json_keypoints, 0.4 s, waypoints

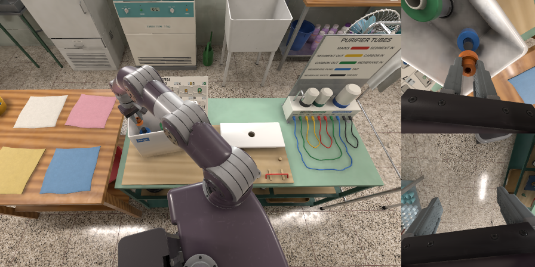R 292 -307 487, 0 0 -100, 0 100 0, 94. L -215 650 276, 0 0 -100, -86 -52 0, 23. Base. Head 76 60. Camera -45 67 1035, 12 49 -86, 97 -24 0
{"right": {"points": [291.9, -306.4, 606.6, 291.9, -363.5, 486.7, 291.9, -249.5, 486.6]}, "left": {"points": [-214.9, 649.8, 395.9, -233.1, 639.1, 275.9, -196.7, 661.1, 276.0]}, "base": [0.0, 0.0, 0.000], "head": [1.324, 1.042]}

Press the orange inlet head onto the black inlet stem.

{"right": {"points": [292.0, -306.6, 606.6, 291.9, -363.6, 486.6, 291.9, -249.6, 486.6]}, "left": {"points": [-208.5, 642.0, 365.8, -217.6, 638.1, 245.8, -200.5, 648.4, 245.9]}}
